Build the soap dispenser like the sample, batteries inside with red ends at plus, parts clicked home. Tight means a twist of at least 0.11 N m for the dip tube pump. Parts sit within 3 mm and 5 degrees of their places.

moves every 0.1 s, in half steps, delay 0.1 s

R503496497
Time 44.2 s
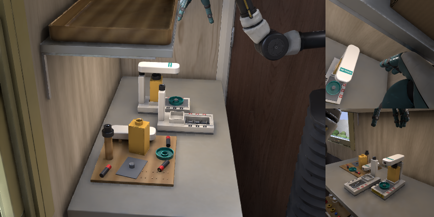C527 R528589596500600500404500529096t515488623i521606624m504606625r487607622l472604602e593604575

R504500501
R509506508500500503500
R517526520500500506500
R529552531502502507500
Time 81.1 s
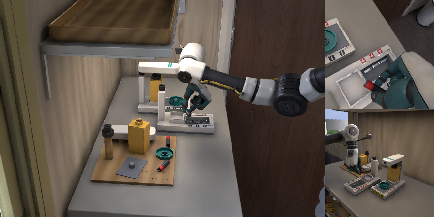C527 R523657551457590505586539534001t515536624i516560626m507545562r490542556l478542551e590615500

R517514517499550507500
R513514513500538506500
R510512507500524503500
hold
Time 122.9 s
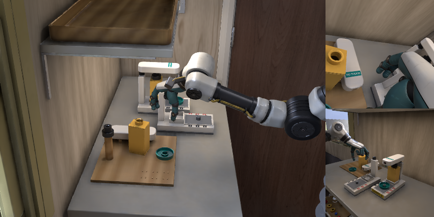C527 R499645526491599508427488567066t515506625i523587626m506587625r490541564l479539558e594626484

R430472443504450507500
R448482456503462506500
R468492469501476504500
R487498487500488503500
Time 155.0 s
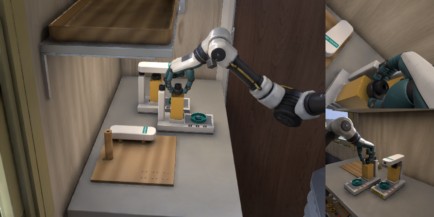C527 R513639557492599515400491504033t515522624i524569626m507570626r490543556l478542551e603640525

R499474501477430481500t500497500m500504500
R499484496491416492500t500504500i500498500m500498500r500498505l501498504
R501492496497428500500t500506500i500496500m499495500r500498510l501497509
R503494497500458503500t500506500
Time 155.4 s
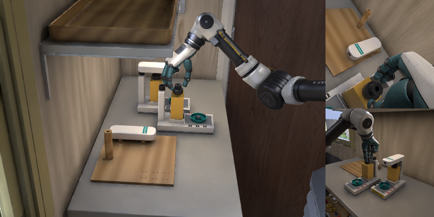C527 R512635557500600499414500450032t515523624i523570625m507570625r490541561l479540555e586622526

R503498497501494501500t500505500i500496500m500495500
R504498499501522499500t500505500i500496500m500495500
R504498499501556499500i500496500m500495500
R503496497500584500500t500505500i500496500m500495500
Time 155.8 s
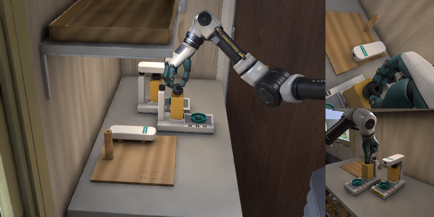C527 R513635557500600500408500461021t515528625i523565625m506564625r490541566l479539560e589625527

R501496496500602500500t500502500i500496500m500495500
R500496497500610500500t501499500i500498500m500495500
R499498496501614501500t502505499m500498499l500500499
R501498496501612501500t503511497i499497499m500497498r500500498l500500498
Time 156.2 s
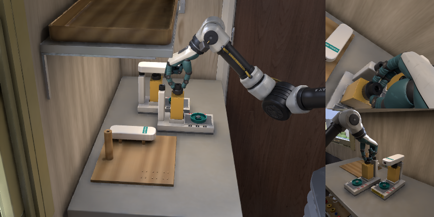C527 R513635557500600500407500536019t514528625i524563625m506560626r490541566l479539560e592636522

R501496496500612500500t503516495i499495498m500496497r500500497l501500497
R500496497499612499500t503515496
R500496497500616497500m500495498r500500497l501501497
R500496497501618499500r500500497
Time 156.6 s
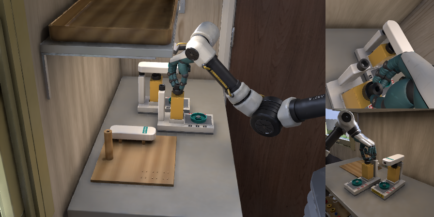C527 R513635557499600499452501588017t513530624i523562625m506561625r490541563l479539557e581639510

R500496497503612497500l500500498
R500494497503574497500m499495498r500500497l500500498
R500494497501530499500
Rt505514496r499501497l500501498
